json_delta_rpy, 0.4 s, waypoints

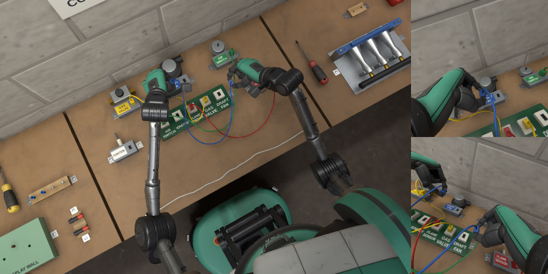R 575 -161 131, 11 39 -92, 99 0 12, 3, tips 14 35 124, 17 62 126, 7 45 62, -10 43 56, -22 42 51. L 672 19 133, 11 -39 -92, -99 0 -12, 5, tips 15 -32 124, 16 -59 126, 7 -45 63, -10 -43 56, -22 -42 51. Base. Camera 279 103 1070, 18 -10 -98, -48 -88 0

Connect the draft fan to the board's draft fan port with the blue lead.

{"right": {"position": {"x": 13.6, "y": 18.4, "z": -37.3}, "rotation": {"roll": 12.6, "pitch": 5.8, "yaw": 1.2}, "grip": 0.00, "thumb": {"thumb_x": 3.0, "thumb_y": 17.0, "thumb_z": -6.0}, "index": {"index_x": 1.4, "index_y": -16.3, "index_z": -5.8}, "middle": {"middle_x": 0.0, "middle_y": 0.0, "middle_z": -0.1}, "ring": {"ring_x": -0.5, "ring_y": -0.5, "ring_z": 0.7}, "little": {"little_x": 0.4, "little_y": 0.0, "little_z": -0.1}}, "left": {"position": {"x": 23.3, "y": -32.5, "z": -39.0}, "rotation": {"roll": -12.9, "pitch": 5.0, "yaw": -1.2}, "grip": 0.00, "thumb": {"thumb_x": 2.0, "thumb_y": -16.7, "thumb_z": -5.6}, "index": {"index_x": 2.6, "index_y": 17.8, "index_z": -7.0}, "middle": {"middle_x": 0.0, "middle_y": 0.0, "middle_z": -0.1}, "ring": {"ring_x": -0.3, "ring_y": 0.5, "ring_z": 0.7}, "little": {"little_x": 0.4, "little_y": 0.0, "little_z": -0.1}}, "base": {"forward": 0.1, "left": 0.0, "turn_left": 0.0}}
